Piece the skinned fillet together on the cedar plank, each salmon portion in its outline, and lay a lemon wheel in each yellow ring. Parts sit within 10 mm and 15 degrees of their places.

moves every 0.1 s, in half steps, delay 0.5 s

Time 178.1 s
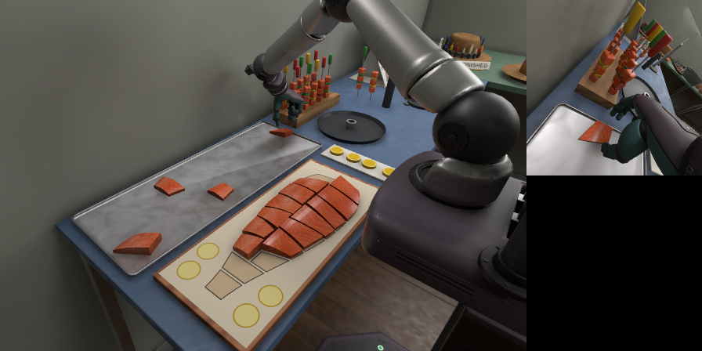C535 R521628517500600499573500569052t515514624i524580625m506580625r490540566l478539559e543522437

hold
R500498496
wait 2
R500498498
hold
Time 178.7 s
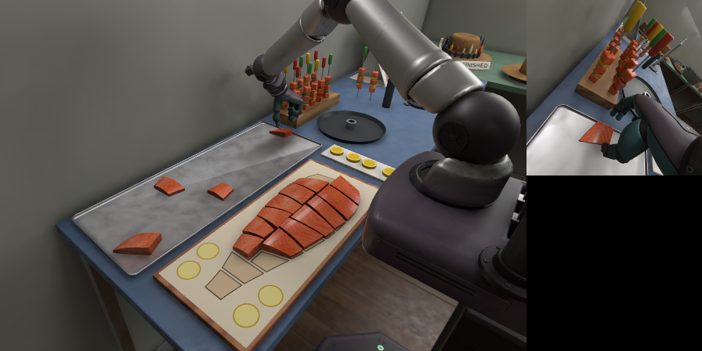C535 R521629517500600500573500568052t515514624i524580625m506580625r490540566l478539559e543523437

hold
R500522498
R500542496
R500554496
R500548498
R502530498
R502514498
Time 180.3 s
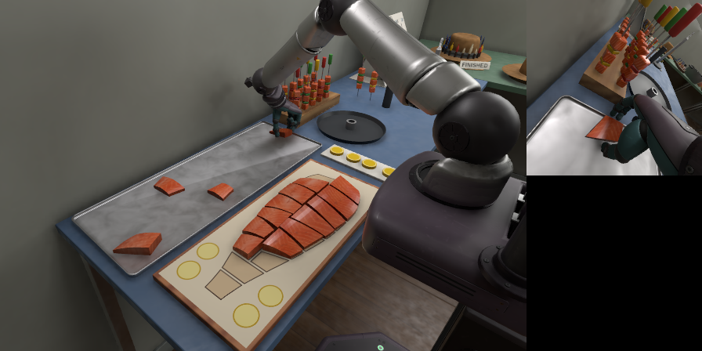C535 R521638516500600500573500568052t515514624i524580625m506580625r490540566l478539559e541529439

Rt500504500m500501500
Rt500504500
Rt501502500i500497500m500498500r500500499l501500499
Rt501502500m500497500r500500498l501501498
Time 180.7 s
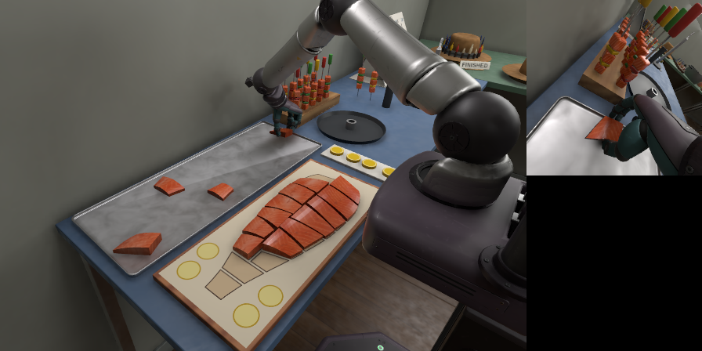C535 R521638517500600500573500568043t515518624i524575626m506577626r490540566l478539559e541529439

Rr500500497
Rt500503499i499497499l500500498
Rm500497499r500501498l500500498
hold
Ri500497500
Rr500500499
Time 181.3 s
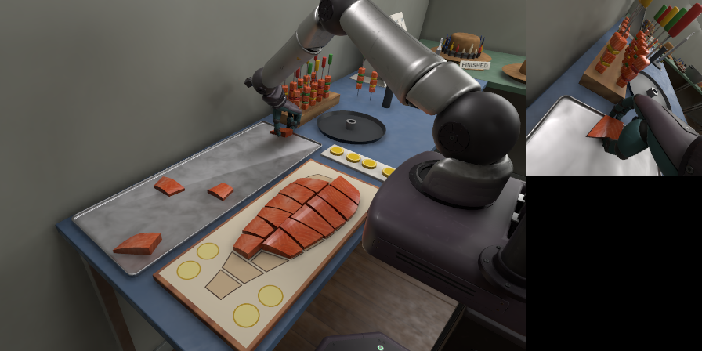C535 R521638516500600500573500568042t515521624i524576626m507579625r490540564l479539558e541529439

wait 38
R500494498
R500476498e499486492
R500454496500498500500e502470486
R500434484500492500500
R498422466502480500500
R492424429504456496500t500500501i500496500m500496501r500499505l500499504
R484434392509432495500
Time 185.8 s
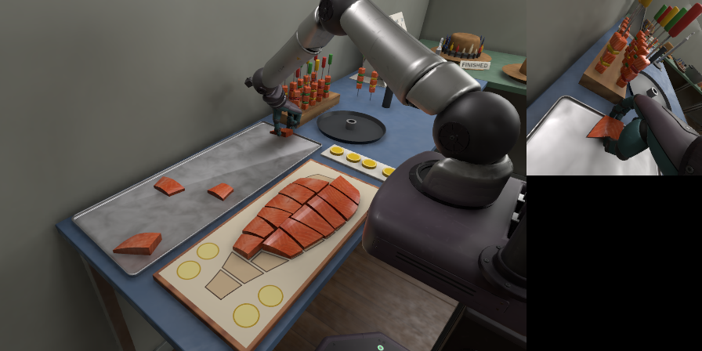C535 R521638517500600500573500568040t515522624i524576625m507578625r490541561l479540556e541529439

R481454367513420491500m500496500
R482472361519418492500t500502500m500499500e462410375
R485488367519424492500t500501500m500498500e440438372
R489496384517434494500t500499500e448460391
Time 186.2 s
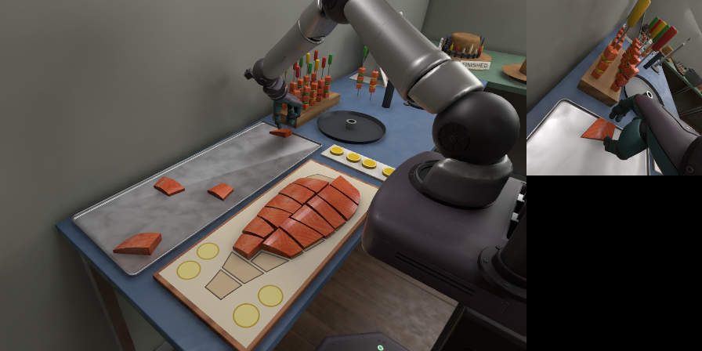C535 R521629515500600501570500572036t515524623i524573625m506576625r490541561l479540556e542521436

R495502399515444496500t500499500e481472435
R498504411514450498500e520476482
R496502415516450500500e548476518
R489500402520438504500e562482537
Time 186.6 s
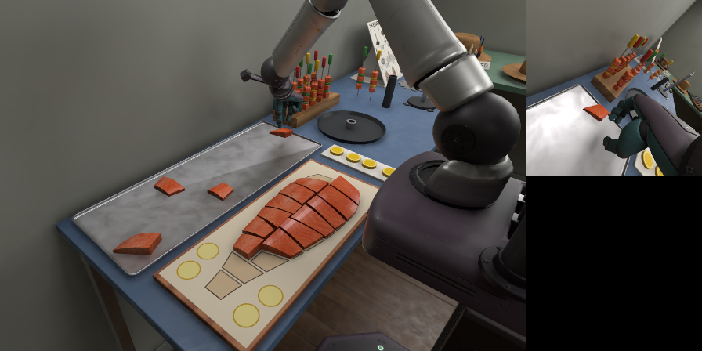C535 R518620497502600509535491593032t515524624i523569625m506572625r490540566l478539560e541502419

R485500384523424507500e556490543
R480498361523412511500
R478498344517402512500
R477500334509396511500
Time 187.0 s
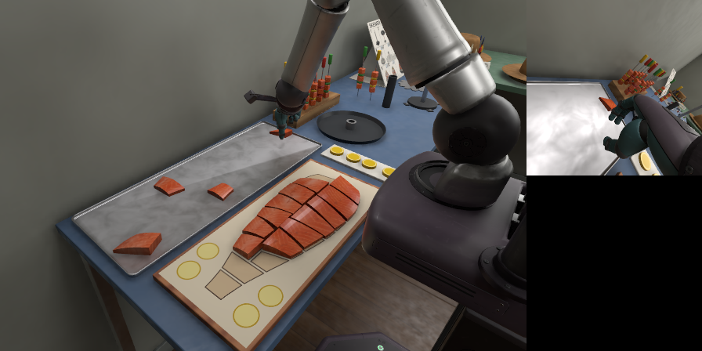C535 R516620479501598519501481598031t515524624i523569625m506570625r490540566l478539560e536496406

R477500330501392506500
R479498333494392497500
R479498334491392489500
R478498336492392479500
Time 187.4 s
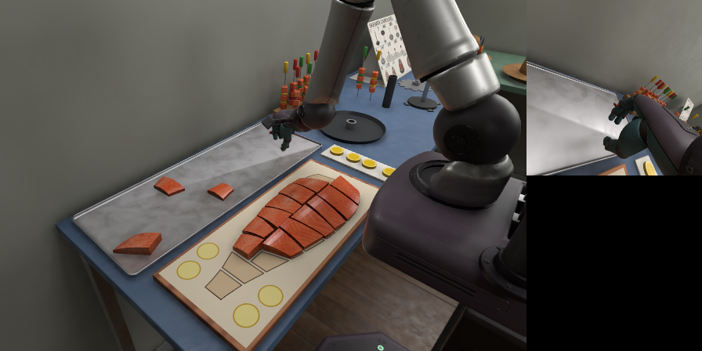C535 R515620462490595530464468588031t515524624i523569625m506570625r490540566l478539560e545493412

R476500336493392469500
R474500338500392464500
R474500338504392462500
R476502342510394467500
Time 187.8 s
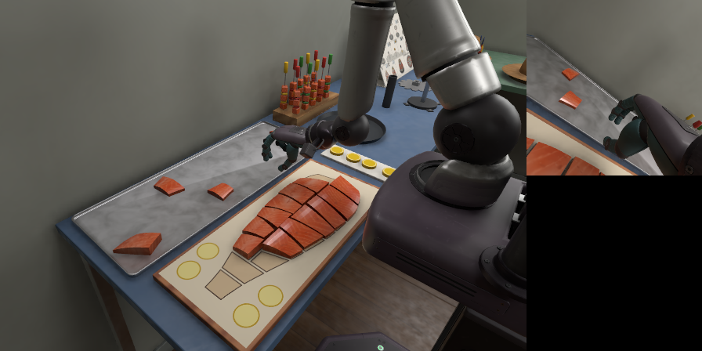C535 R510620434471593520422464552031t515524624i524569625m506570625r490540566l478539560e549494416

R477504346513398473500
R478512363514408481500
R481524383511422489500
R486530414507444495500
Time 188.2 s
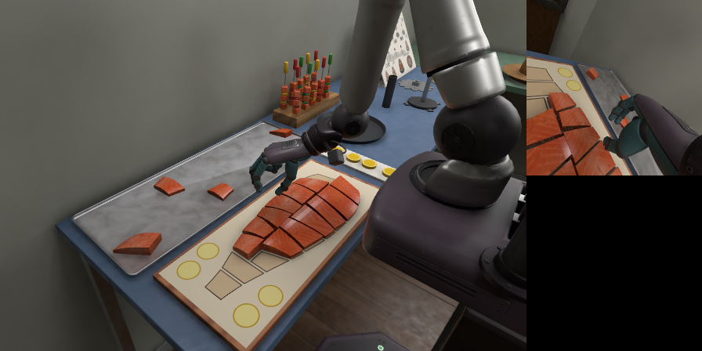C535 R506620405479598499402479498031t515524624i524569625m506570625r490540566l478539560e553488409

R492532447502464498500
R497524471
hold
R502506496
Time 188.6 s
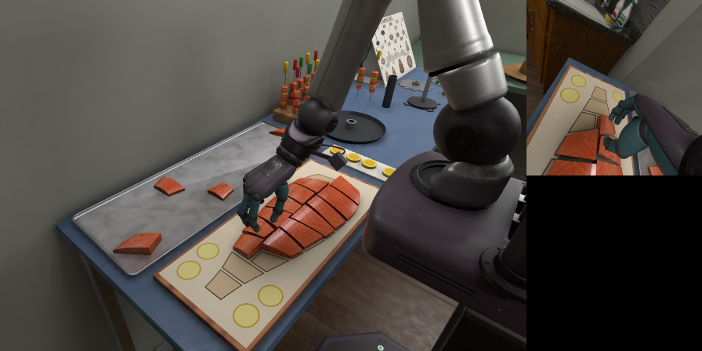C535 R503621379497600498418497443031t515524624i524569625m506570625r490540566l478539560e550486402

hold
hold
hold
hold
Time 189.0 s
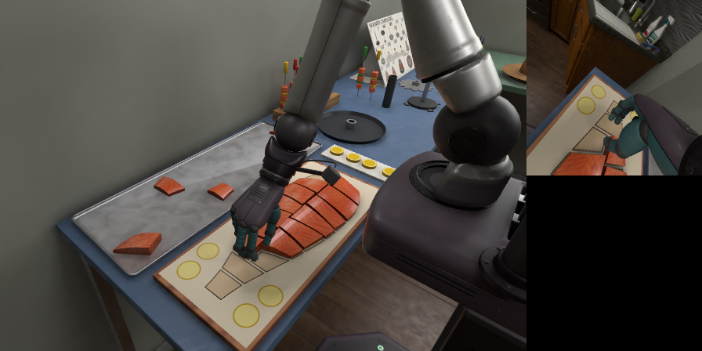C535 R501626367500600501436501423031t515524624i523569625m506570625r490540566l478539560e541490402

hold
R502498502
hold
hold
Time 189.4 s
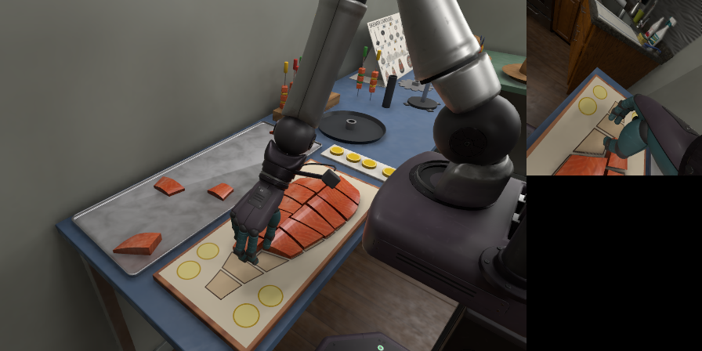C535 R501626367500600500436500423031t515524624i523569625m506570625r490540566l478539560e540491402

hold
R504488500t500493500i500508500m500507500
R504476500t500491500i500509500m500509500
R504476500m500507500
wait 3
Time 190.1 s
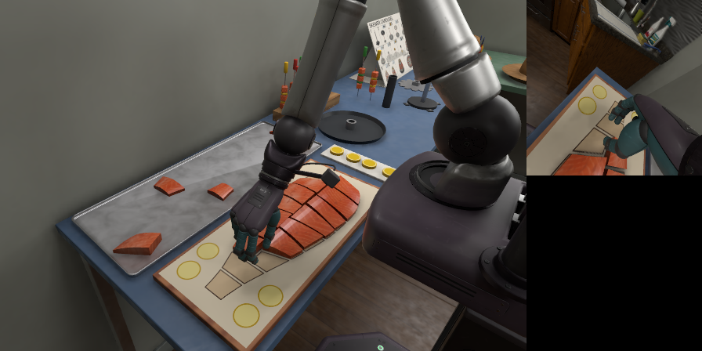C535 R500626367500600500436500423032t515524624i524570625m506570625r490540566l478539560e540491402

hold
R505486513500508500500t500498500i500502500m500502500
R506472533498518502500
R514468572498542504500
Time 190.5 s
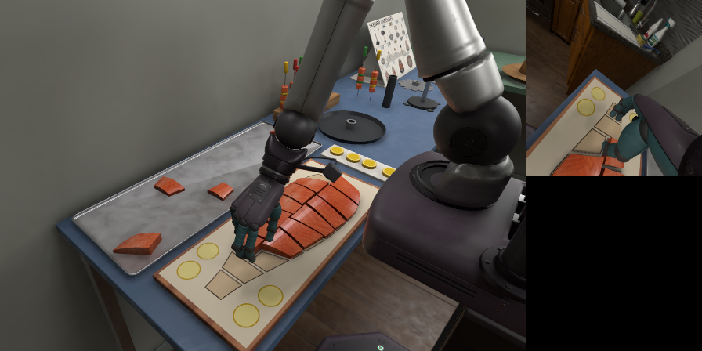C535 R501623367500600501436500423048t515515624i524578625m507578625r490540566l478539560e543488400

R520472607493566507500
R524484638490586515500
R528492656487596523500
R531498667490602531500
R533500671496604536500
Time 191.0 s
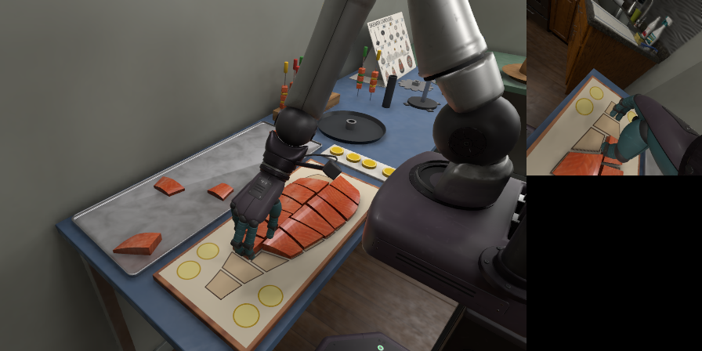C535 R501622369500600500433500426051t515514624i524580625m507580625r490540566l478539560e545487400

R533500671502606534500
R533502669506606533500
R531502667509608525500
R529502666510608519500
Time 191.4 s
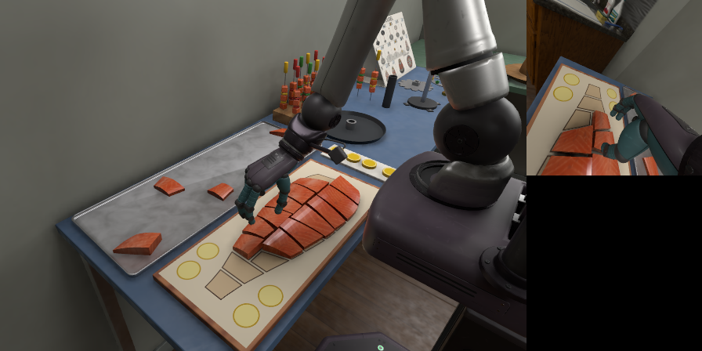C535 R503618389492600496409491460052t515513624i524580625m507580625r490540566l478539560e554484404

R525500666509606509500
R523500666504606500500
R521498666495606493500
R518498659485604490500e447494450
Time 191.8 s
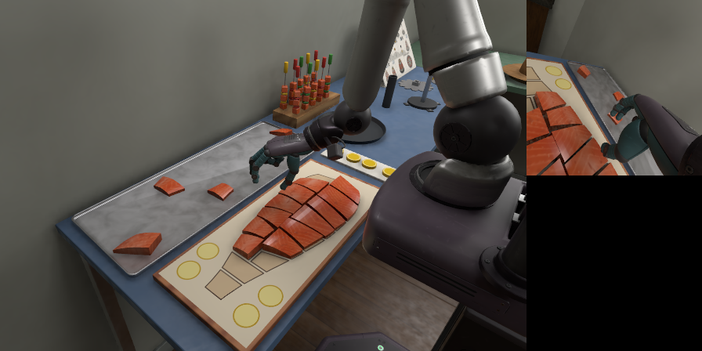C535 R507618417472596504406472519052t515513624i524580625m507580625r490540566l478539560e556489413

R513496634479590494500e445498449
R504494609478572497500e446504458
R502494591480560498500e446514466
R502496585480554498500e443522473
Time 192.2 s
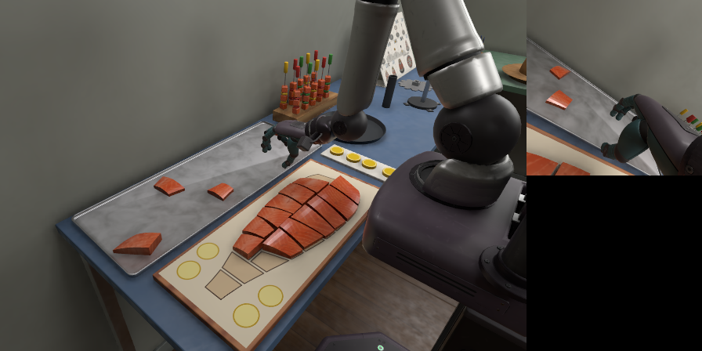C535 R512618446475593526436464567052t515513624i524580625m507580625r490540566l478539560e551493416

R501496583482552500500e455528493
R499496580483550504500e485526526
R503498581483548506500e519526561
R509502582483550506500e545530586
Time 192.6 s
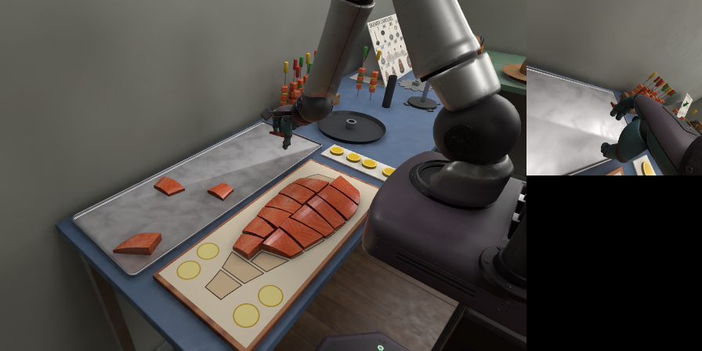C535 R516619471495597525479474594052t515513624i524580625m507580625r490540566l478539560e544492409

R517510601481562506500e546552606
R520520623481576508500
R520534623483578508500
R518548605487568507500
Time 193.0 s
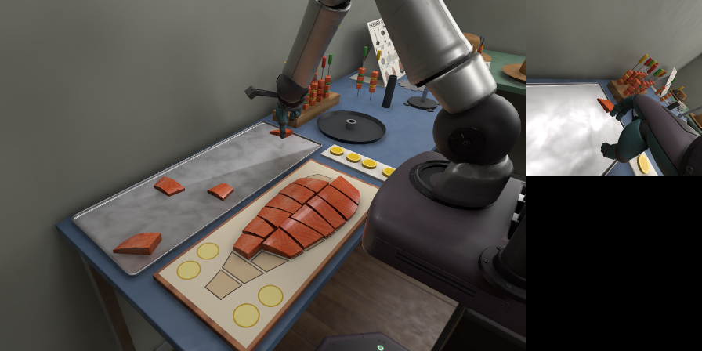C535 R517618485502599516509484598052t515513624i524580625m507580625r490540566l478539560e537496408

R512546572494548503500
R507540541498528502500
R504526519
hold
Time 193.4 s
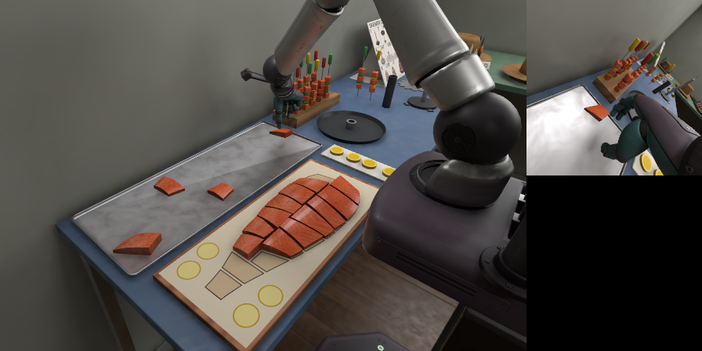C535 R518619502502600506542494591052t515513624i524580625m507580625r490540566l478539560e544504424

R502504500502502500500
hold
hold
hold
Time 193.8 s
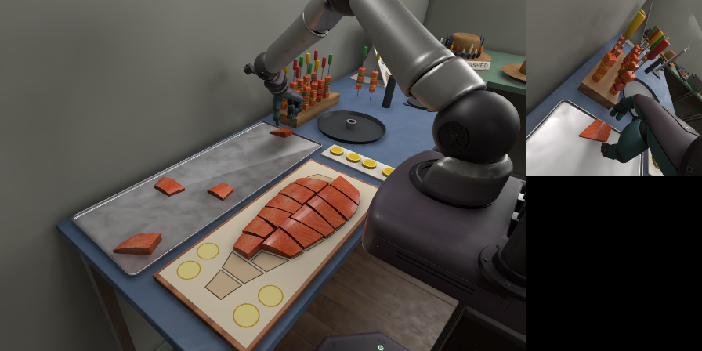C535 R521627516500600499568500573052t515513624i524580625m507580625r490540566l478539560e544520437

hold
hold
R500496498
hold
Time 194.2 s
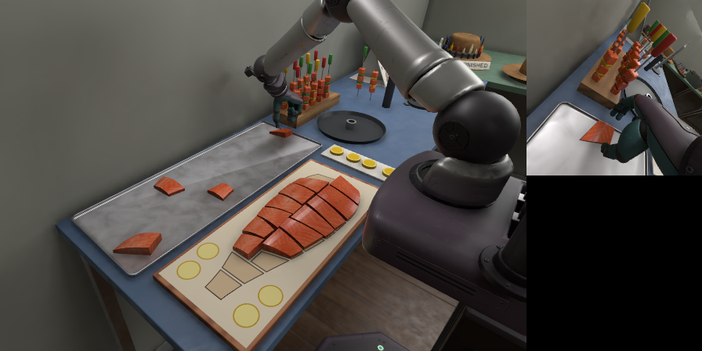C535 R521629517500600500570500571052t515513624i524580625m507580625r490540566l478539560e543522438

hold
R500498498
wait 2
R500522496
R502542496
R502554496
R502548498
R502530498
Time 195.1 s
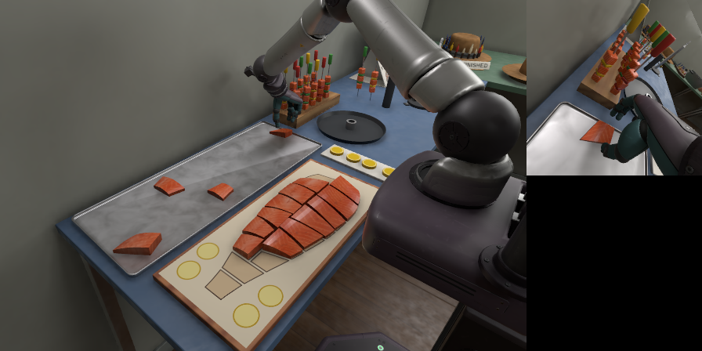C535 R521629517500600500570500571052t515513624i524580625m507580625r490540566l478539560e543522437

hold
hold
hold
Rt500506500i500494500m500494500
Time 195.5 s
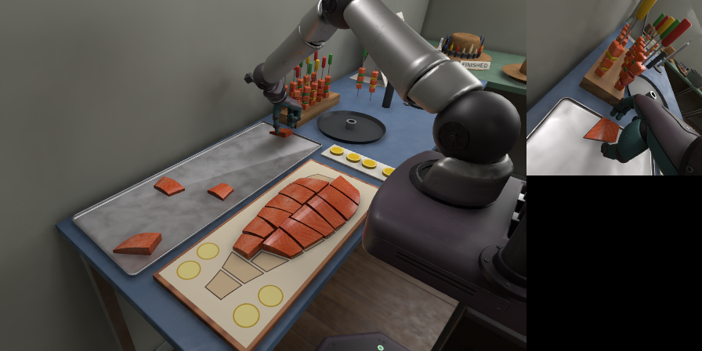C535 R521635516500600500570500571052t515513624i524580625m507580625r490540566l478539560e542525439

Ri500490500m500489500
Ri500495500m500499500
R498500496t500504500i500502500m500502499
Rt500504500
Rt500504500
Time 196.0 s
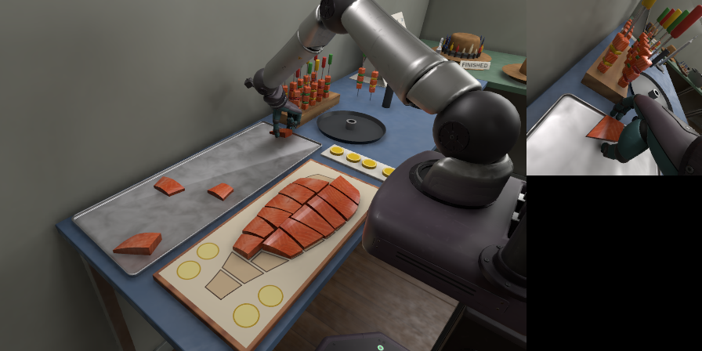C535 R521638516500600500570500571052t515513624i524580625m507580625r490540566l478539560e542528439

Rt500501500i500499500m500499500
Rt501502500i500497500m500497500r500501498l500501499
Rr500500497l501501498
Ri500497500r500500497l501500497
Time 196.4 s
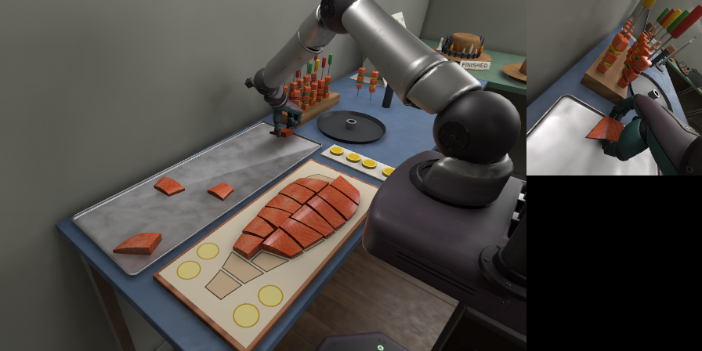C535 R521638517500600500570500571044t515519624i524576626m507578626r490540566l478539560e542528439

Rt500503499i500497499m500497499r500500497l500500498
Rl500500498
Rr500501499
Ri499497500
hold
